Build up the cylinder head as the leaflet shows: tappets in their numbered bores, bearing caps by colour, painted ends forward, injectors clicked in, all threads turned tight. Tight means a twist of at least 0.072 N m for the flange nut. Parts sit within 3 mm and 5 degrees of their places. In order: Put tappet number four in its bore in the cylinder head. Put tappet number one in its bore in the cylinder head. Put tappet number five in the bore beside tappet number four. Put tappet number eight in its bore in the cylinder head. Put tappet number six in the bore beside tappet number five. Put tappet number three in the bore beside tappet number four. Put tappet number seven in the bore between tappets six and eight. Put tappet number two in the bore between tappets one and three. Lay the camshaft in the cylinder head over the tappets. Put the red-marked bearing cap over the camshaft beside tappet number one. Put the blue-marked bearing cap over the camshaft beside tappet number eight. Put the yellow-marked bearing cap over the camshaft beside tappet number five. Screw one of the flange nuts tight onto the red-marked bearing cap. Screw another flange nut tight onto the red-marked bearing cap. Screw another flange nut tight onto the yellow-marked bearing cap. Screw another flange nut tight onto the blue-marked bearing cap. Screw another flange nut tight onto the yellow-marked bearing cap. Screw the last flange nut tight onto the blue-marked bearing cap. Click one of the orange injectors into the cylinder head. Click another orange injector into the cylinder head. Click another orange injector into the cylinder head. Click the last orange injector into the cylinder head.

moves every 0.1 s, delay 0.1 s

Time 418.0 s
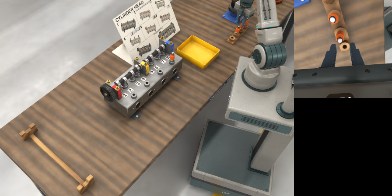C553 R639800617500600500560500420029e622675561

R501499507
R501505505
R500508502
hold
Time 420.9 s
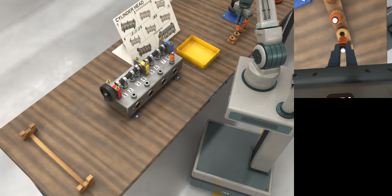C553 R637799616500600500560500420011e621673558

R470482459
R469483457
R469483457
R468483458
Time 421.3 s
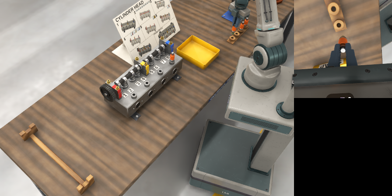C553 R626792602500600500560500420011e616665547

R467484459
R467485459
R466485460
R465485461
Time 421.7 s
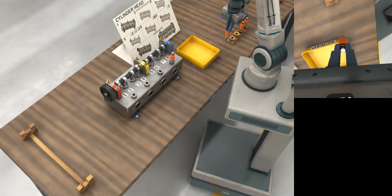C553 R610785582500600500560500420011e612655527

R464486462
R464486462500499499500
R463486463
R461486464500500500500
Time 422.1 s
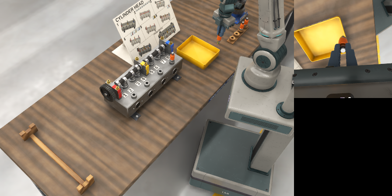C553 R594779566501600500561500420011e613651513

R460487466
R459488467
R458488468
R457489468
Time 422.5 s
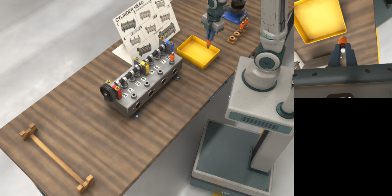C553 R577773551500600500560500420011e614649505

R456489470
R455490471
R454491472500500500500
R454493472
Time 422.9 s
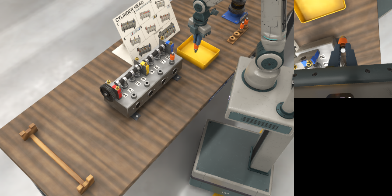C553 R558769539500600500560500420011e609650502

R453494473
R452495474
R451497474
R452501475
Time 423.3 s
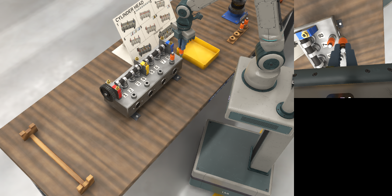C553 R540767529501600500560500420011e602652500

R454507476
R459514480
R472518486e475514499
R486519493e483510502
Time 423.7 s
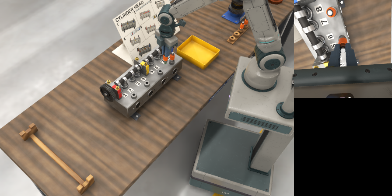C553 R521769519501600500560499420011e588659497

R496516499
R500512500
R501507500
hold
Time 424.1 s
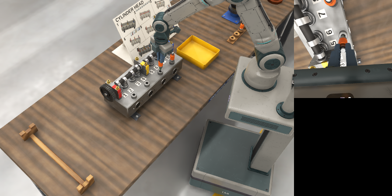C553 R517776517500600500560500420011e582662498

hold
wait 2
R499501500
R499503500
R499505500
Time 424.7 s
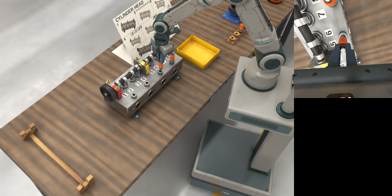C553 R517777517500600500560500420011e582662498

R500505500
R500505500
R500505500
R500506500
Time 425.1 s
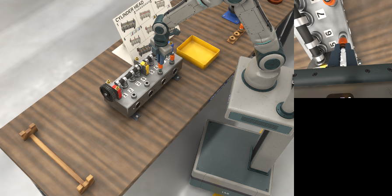C553 R517780517500600500560500420011e580663498

R500506500
R500506500
R500506500
R500505500
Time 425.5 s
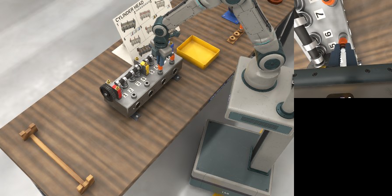C553 R517782517500600500560500420011e579664498

R500505500
R500508500
R500510500
R500512500
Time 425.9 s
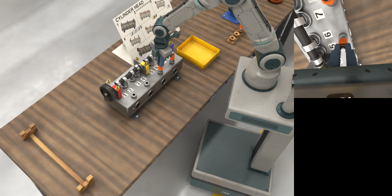C553 R517783517500600500560500420011e578665498

R500513501
R499501500
hold
hold
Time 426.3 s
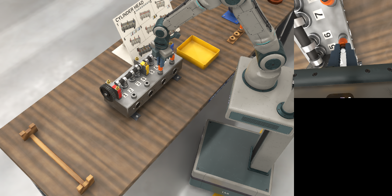C553 R517783517500600500560500420011e579665498

hold
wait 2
R499499501500500500500
R499497501
hold
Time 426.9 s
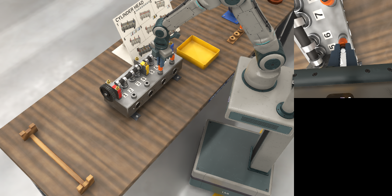C553 R517783517500600500560500420011e579665498

hold
hold
R500500500
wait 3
R500500500500500500512
hold
hold
